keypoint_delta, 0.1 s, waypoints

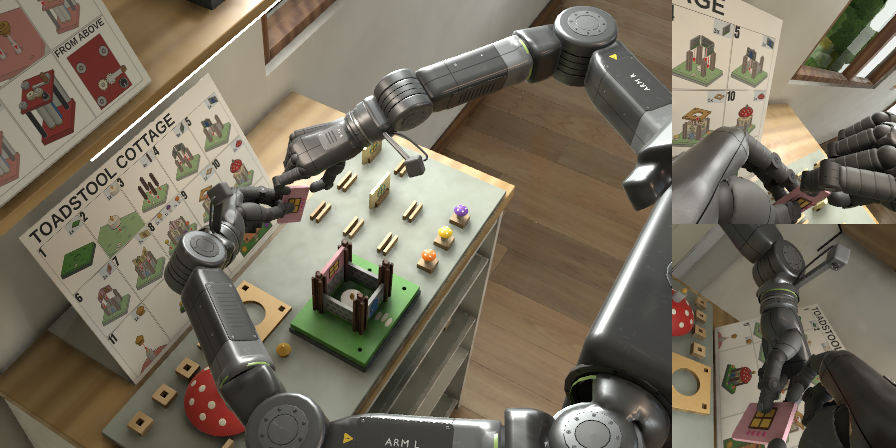R -64 964 895, -42 90 6, -81 -35 -47, 23, tips 17 21 106, 17 73 108, 6 45 63, -10 43 56, -22 42 51. L -86 977 881, 82 38 44, 52 -15 -84, 2, tips 15 -38 125, 24 -54 126, 6 -55 125, -10 -40 59, -21 -40 53. Base. Camera 2014, 0 76 65, 100 0 0

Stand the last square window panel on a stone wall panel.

R499500501505501501497498497t500498500i500501500m500500500r500499500l501499501 L500500500498500504503499497t500491498i499506498m500503499r500500500l500500500 B499500500
